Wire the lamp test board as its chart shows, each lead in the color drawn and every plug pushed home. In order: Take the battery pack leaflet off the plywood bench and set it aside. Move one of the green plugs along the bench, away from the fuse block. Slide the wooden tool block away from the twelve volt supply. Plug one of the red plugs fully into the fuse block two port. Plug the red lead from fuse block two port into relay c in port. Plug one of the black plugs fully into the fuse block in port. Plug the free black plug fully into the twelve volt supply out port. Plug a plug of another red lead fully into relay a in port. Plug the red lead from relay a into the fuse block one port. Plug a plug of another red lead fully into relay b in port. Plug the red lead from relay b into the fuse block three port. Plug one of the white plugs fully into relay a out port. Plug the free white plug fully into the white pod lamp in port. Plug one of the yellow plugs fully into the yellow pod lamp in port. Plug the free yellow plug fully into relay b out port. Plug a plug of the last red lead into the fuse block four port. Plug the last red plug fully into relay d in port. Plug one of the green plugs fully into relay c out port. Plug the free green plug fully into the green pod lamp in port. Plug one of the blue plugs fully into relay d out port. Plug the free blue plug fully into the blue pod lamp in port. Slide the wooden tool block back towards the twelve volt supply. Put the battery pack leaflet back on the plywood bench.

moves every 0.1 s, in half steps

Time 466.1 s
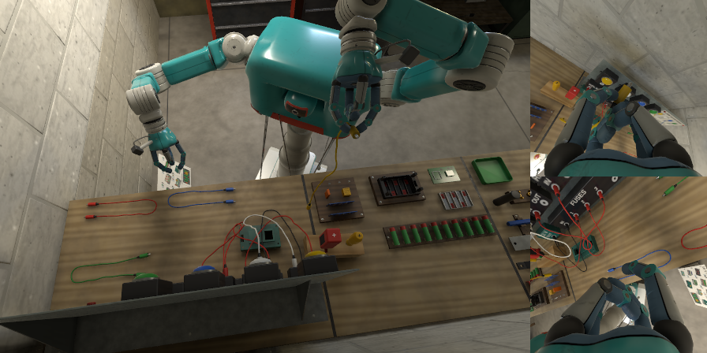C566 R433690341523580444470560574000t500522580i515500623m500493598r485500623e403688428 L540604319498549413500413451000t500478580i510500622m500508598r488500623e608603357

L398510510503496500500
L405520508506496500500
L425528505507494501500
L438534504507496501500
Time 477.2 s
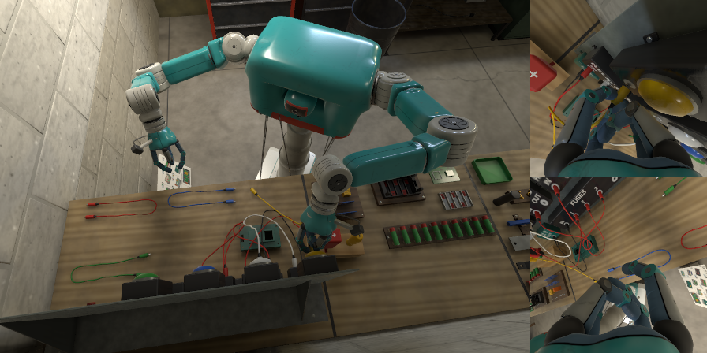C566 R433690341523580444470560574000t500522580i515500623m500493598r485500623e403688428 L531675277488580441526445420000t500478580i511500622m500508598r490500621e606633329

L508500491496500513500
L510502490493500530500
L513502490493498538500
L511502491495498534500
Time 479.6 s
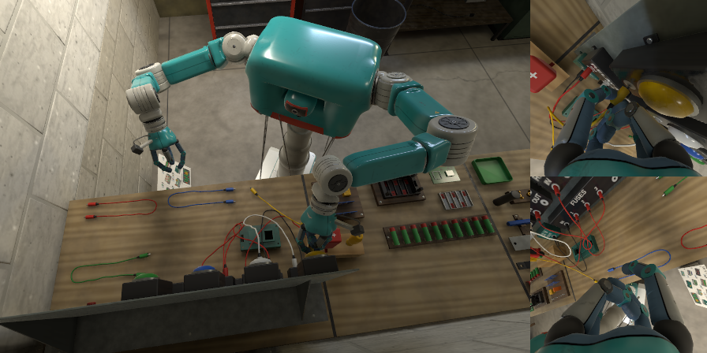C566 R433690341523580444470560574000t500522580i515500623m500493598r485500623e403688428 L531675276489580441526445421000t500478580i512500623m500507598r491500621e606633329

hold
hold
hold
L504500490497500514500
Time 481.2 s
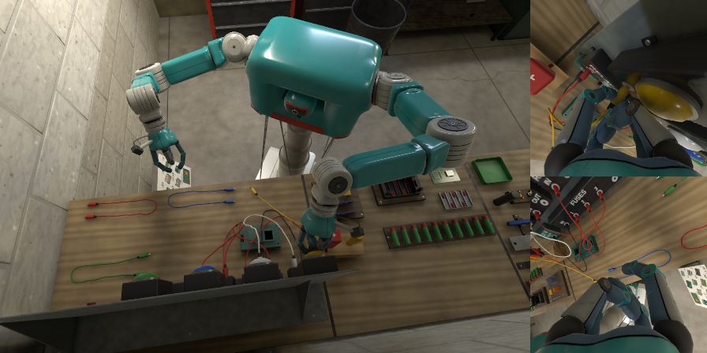C566 R433690341523580444470560574000t500522580i515500623m500492598r485500623e403688428 L531676275489580441525445420000t500478580i512500623m500508598r491500621e606634329

Li510500499m500509489r491500499
Li509500499
Li509500499r491500499
Lt500499504i503500501r492500501
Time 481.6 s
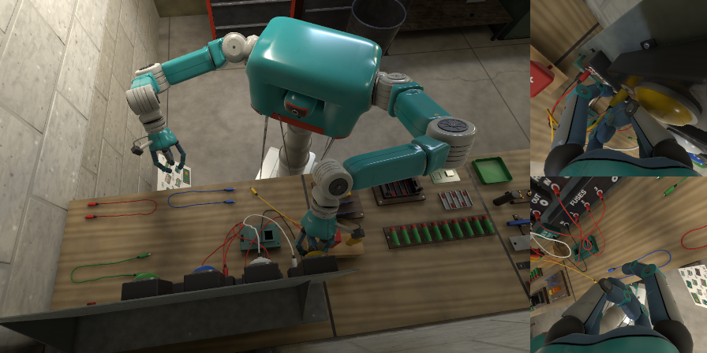C566 R433690341523580444470560574000t500522580i515500623m500493598r485500623e403688428 L531676275489580441526445421000t500478580i520500621m500507599r484500619e606634329

Li498500501r498500502
Lr501500503
Lt500498505i497500501r503500503
Li498500501
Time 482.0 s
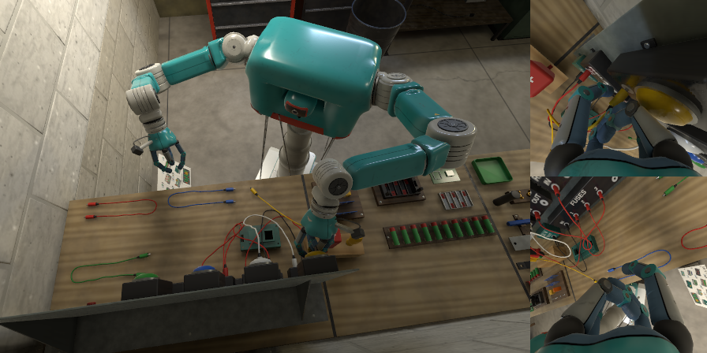C566 R433690341523580444470560574000t500522580i515500623m500493598r485500623e403688428 L531676275489580441526445421000t500478580i518500623m500508598r482500623e606634329

hold
hold
L500498511497500500500t500499505
L497500520493502499500e504488507
L499498521493502499500
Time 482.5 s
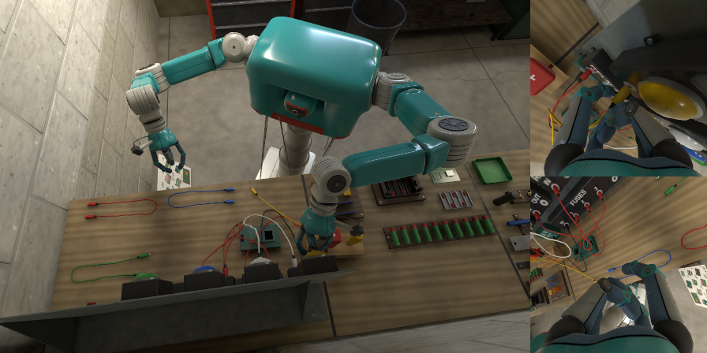C566 R433690341523580444470560574000t500522580i515500623m500493598r485500623e403688428 L531676276489579439525443422000t500478580i517500623m500507598r483500623e606633329

L499496518494502500500
hold
hold
hold
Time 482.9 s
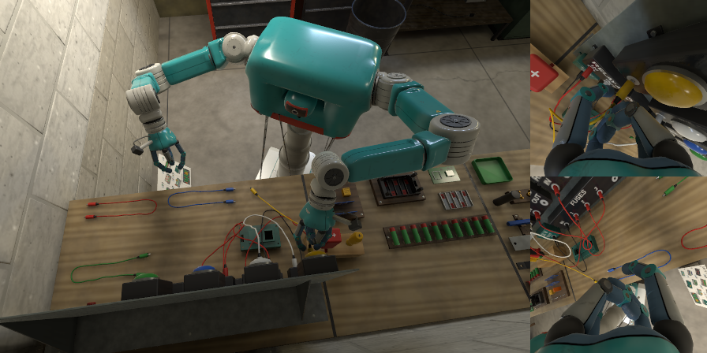C566 R433690341523580444470560574000t500522580i515500623m500493598r485500623e403688428 L531676278488577437524441423000t500478580i517500623m500508598r483500623e607632330

hold
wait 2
Li486500495r514500496
Li481500490r519500490
Li482500489r518500489
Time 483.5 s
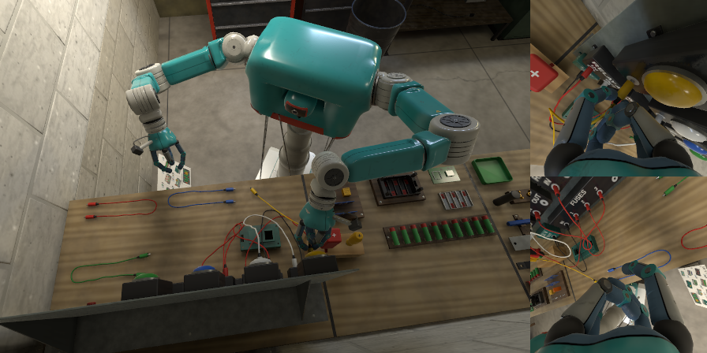C566 R433690341523580444470560574000t500522580i515500623m500493598r485500623e403688428 L531676278488577438524441423000t500478580i509500621m500507598r491500621e607632330

Li483500488r517500488
hold
hold
hold
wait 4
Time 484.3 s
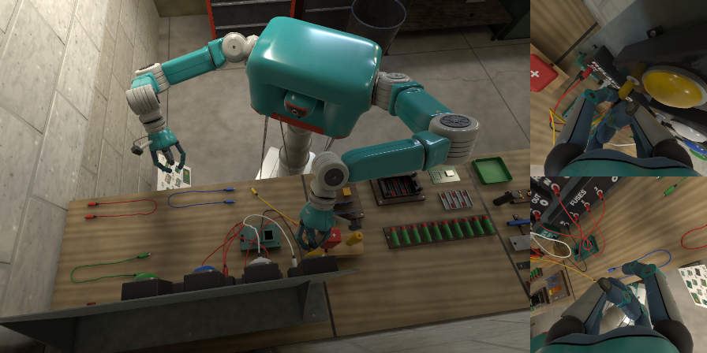C566 R433690341523580444470560574000t500522580i515500623m500492598r485500623e403688428 L531676278488577438524441423000t500478580i509500620m500508598r491500620e607632330

hold
hold
hold
L500494500500498500500
L499494496501498501500
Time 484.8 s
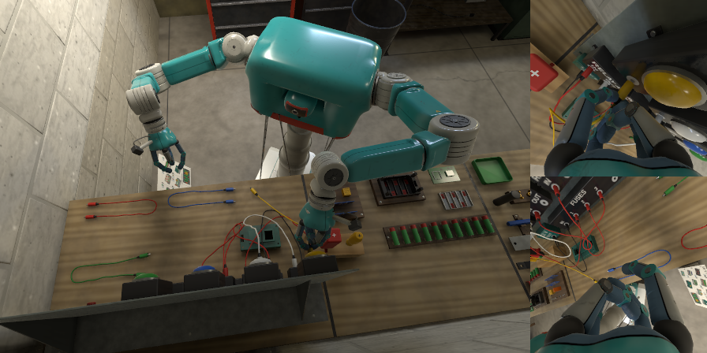C566 R433690341523580444470560574000t500522580i515500623m500493598r485500623e403688428 L531676278489577438525441423000t500478580i509500620m500507598r491500620e607632330

L501496493500500508500
L504498490499500516500
L507498490497500523500
L508500489496500527500
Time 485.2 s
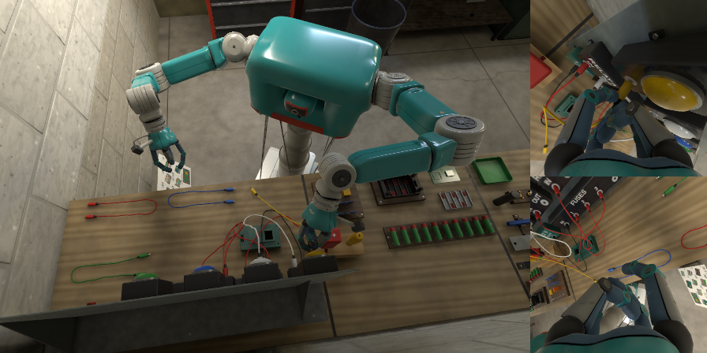C566 R433690341523580444470560574000t500522580i515500623m500492598r485500623e403688428 L531675278479575437532445423000t500478580i509500620m500508597r491500620e611633329

L507500490495498528500
L507500490495498526500
L506500491497500517500
L504500493
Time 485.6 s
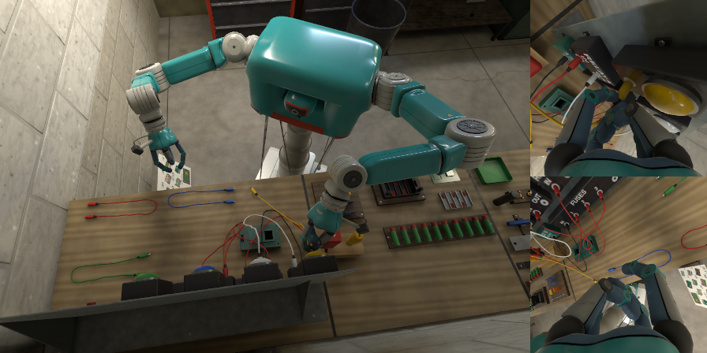C566 R433690341523580444470560574000t500522580i515500623m500493598r485500623e403688428 L531675277468569436540448424000t500478580i509500620m500507598r491500620e618636329

hold
hold
L503498497
L501496501
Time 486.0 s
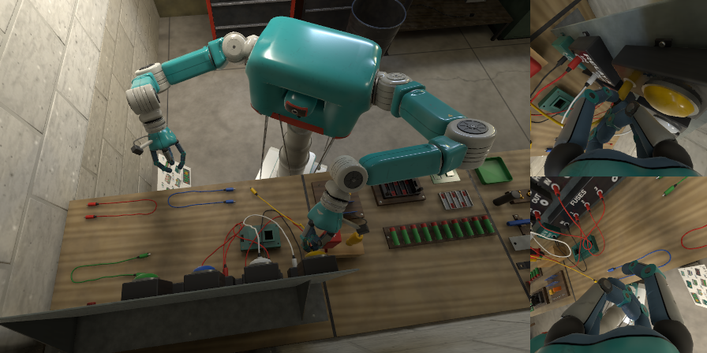C566 R433690341523580444470560574000t500522580i515500623m500493598r485500623e403688428 L531676277468569436540448424000t500478580i509500620m500508598r491500620e618636329

L501496501
hold
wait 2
Li498500496m500509494r502500496
Li509500499m500510489r491500499
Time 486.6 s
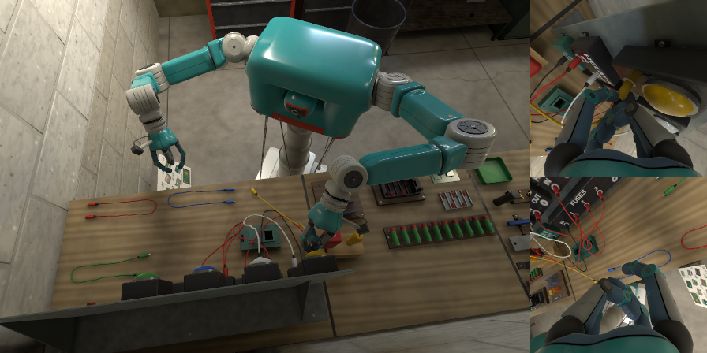C566 R433690341523580444470560574000t500522580i515500623m500493598r485500623e403688428 L531675277468569435540448424000t500478580i509500620m500507599r491500620e618636329

hold
Li509500499r491500499
Li507500502r493500502
Li502500503r498500503
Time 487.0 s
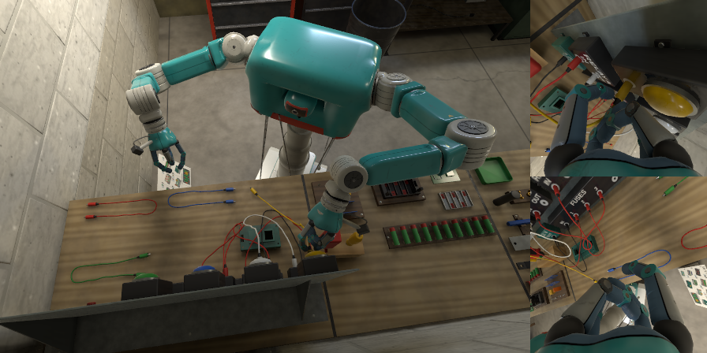C566 R433690341523580444470560574000t500522580i515500623m500493598r485500623e403688428 L531675277468569435540448425000t500478580i517500618m500507599r483500618e618636329

Li498500503r502500503
Li497500503m500509489r503500503
Li498500502m500509489
hold
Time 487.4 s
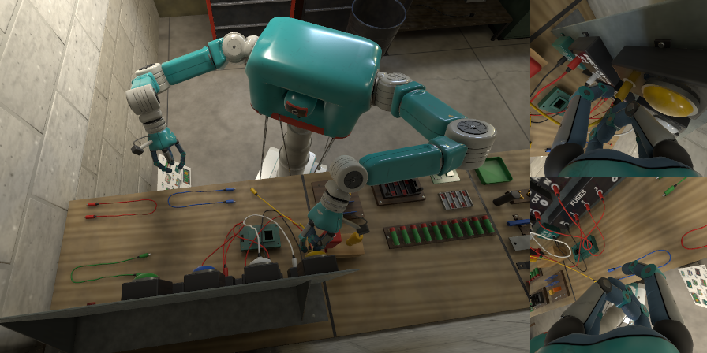C566 R433690341523580444470560574000t500522580i515500623m500493598r485500623e403688428 L531675277468569435540448425000t500478580i517500623m500508598r483500623e618636329

hold
hold
L499502510
L497504514
L497502511499500499500
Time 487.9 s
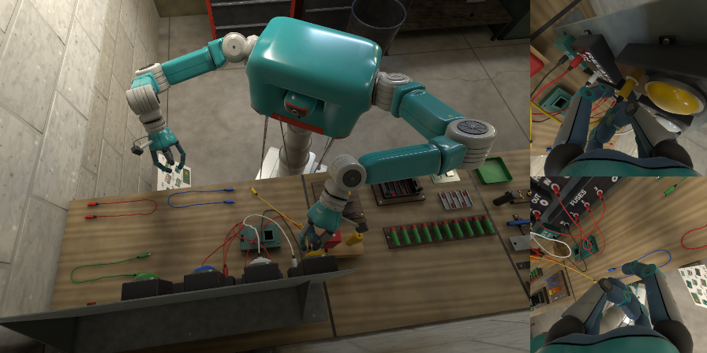C566 R433690341523580444470560574000t500522580i515500623m500493598r485500623e403688428 L531676278468569435540448424000t500478580i517500623m500508598r483500623e618636329

hold
L500498503
hold
Li491500500r509500500
Li481500490r519500490
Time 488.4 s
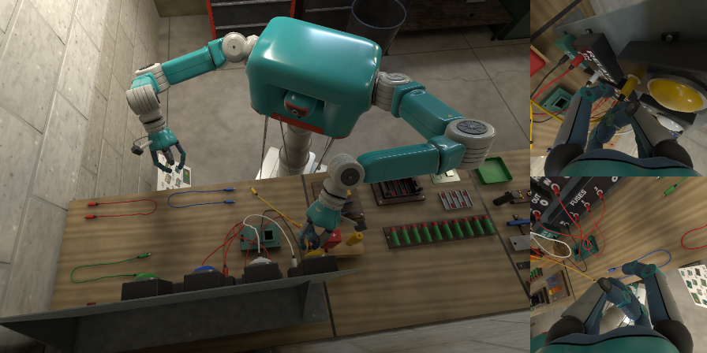C566 R433690341523580444470560574000t500522580i515500623m500492598r485500623e403688428 L530677279469569435540448425000t500478580i516500623m500508598r485500623e618636329

Li481500489r519500489
Li482500488r518500488
Li483500488r517500488
Li483500488r517500488
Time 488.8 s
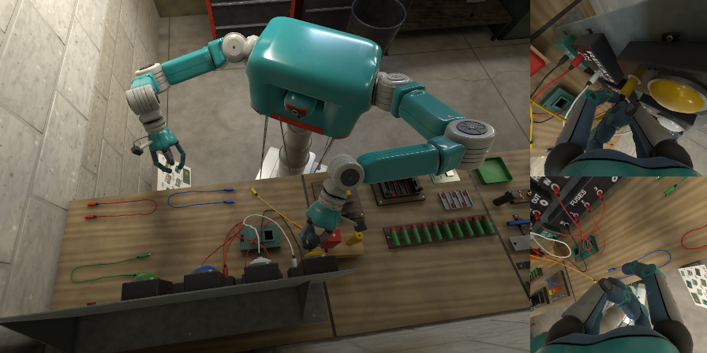C566 R433690341523580444470560574000t500522580i515500623m500493598r485500623e403688428 L530677279469569435540448425000t500478580i507500620m500508598r493500620e618636329

hold
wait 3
Li509500499r491500499
hold
Li509500499r491500499
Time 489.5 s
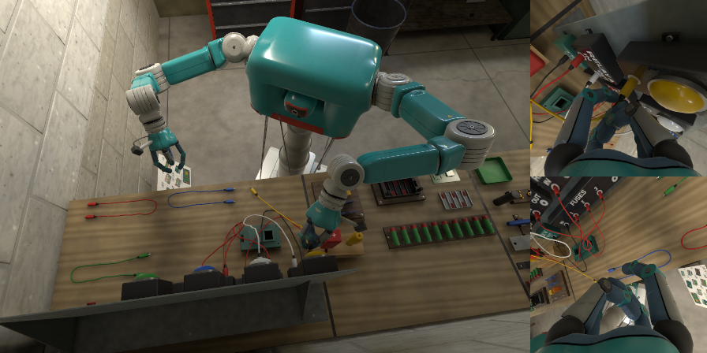C566 R433690341523580444470560574000t500522580i515500623m500493598r485500623e403688428 L530677279468569435540448425000t500478580i511500618m500507598r489500618e618636329

Li511500502r489500502
Li505500504r495500504
Li501500504r499500504
hold
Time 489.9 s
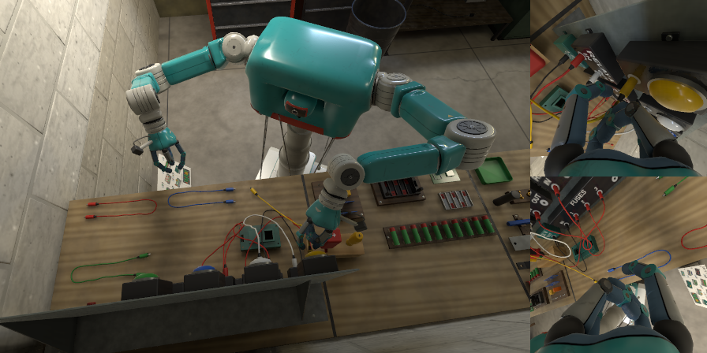C566 R433690341523580444470560574000t500522580i515500623m500493598r485500623e403688428 L530677279468569435540448425000t500478580i519500622m500508598r480500622e618636329

Li497500501r503500501
hold
hold
L503496500
L504494499
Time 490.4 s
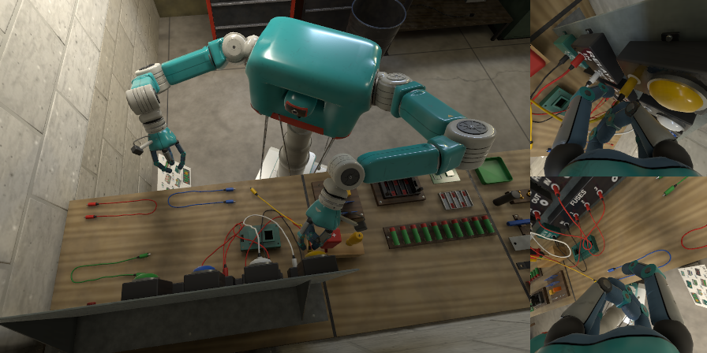C566 R433690341523580444470560574000t500522580i515500623m500492598r485500623e403688428 L531677279469569435540448425000t500478580i517500623m500508598r483500623e618636329

L504494499500500503500
hold
L501496501500500500500
L500496503
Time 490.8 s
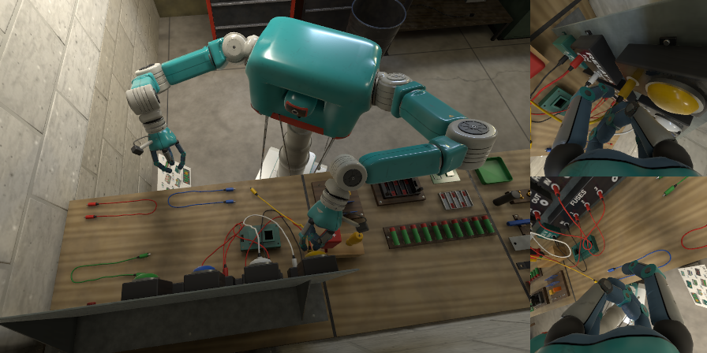C566 R433690341523580444470560574000t500522580i515500623m500493598r485500623e403688428 L531676278468569435540448425000t500478580i517500623m500508598r483500623e619636329

Li491500500r509500500
Li482500490r519500490
Li481500489r519500489
Li482500488r518500488
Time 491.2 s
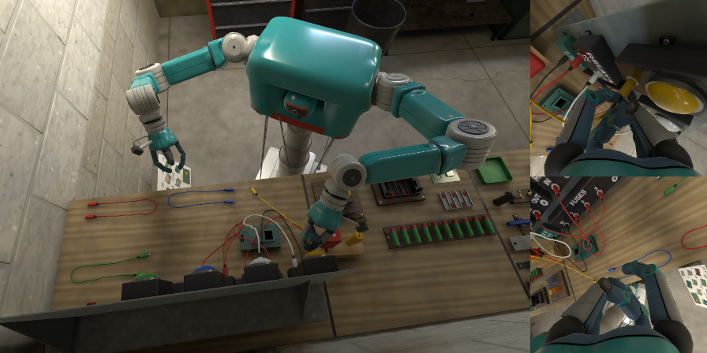C566 R433690341523580444470560574000t500522580i515500623m500493598r485500623e403688428 L531676278468569435540448425000t500478580i507500620m500508598r492500620e619636329

Li483500487r517500487
hold
hold
Lr517500488
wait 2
